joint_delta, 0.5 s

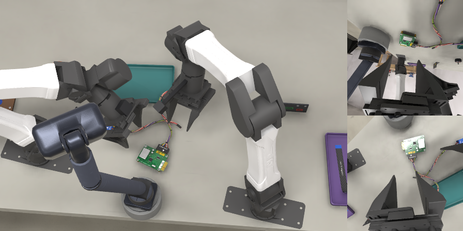R joints 47 15 96 80 75 58, 187 -49 106, -33 3 -94, 22 97 -4, 50. L joints 60 -30 138 37 61 -33, 131 60 97, -17 -67 -73, 98 -22 -2, 63. Camera -443 -225 1396, 44 13 -89, 25 -97 -2

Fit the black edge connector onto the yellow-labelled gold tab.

done
